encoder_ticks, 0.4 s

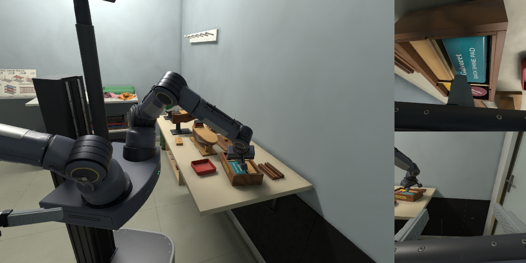R joints -17 -61 -77 108 19 74 68, 174 -480 1091, 91 42 -7, 42 -89 16, 110. L joints -53 73 -58 82 1 54 -71, 542 150 890, 11 57 -81, -99 3 -12, 0. Torso joints 503. Base. Camera 418 -653 1358, -10 92 -38, 99 12 5
1857,1359,1171,3272,2261,2896,2819,110,1441,2877,1386,2985,2054,2667,1235,0,503,0,0,2048

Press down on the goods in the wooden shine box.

1857,1359,1171,3272,2261,2895,2819,110,1443,2894,1388,2981,2064,2660,1241,0,503,0,0,2048
